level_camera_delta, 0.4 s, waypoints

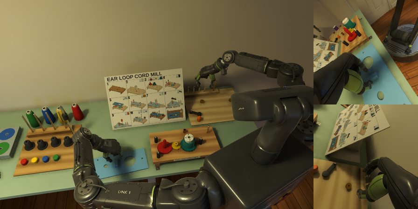R 251 860 1003, 0 100 -1, -95 0 30, 51, tips 15 14 124, 24 80 125, 6 79 125, -10 41 66, -21 39 59. L -231 963 587, 0 100 0, -97 0 -22, 15, tips 15 -26 124, 15 -68 126, 6 -44 74, -10 -40 66, -21 -39 59. Base. Camera 1770, -2 71 70, 100 3 0

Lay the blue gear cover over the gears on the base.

R500500499500500500500t500500500i500500500m500500500r500500499l500500500 L498526498500500501490t501493500i501508500m500500499r500500500l500500499 B500500500
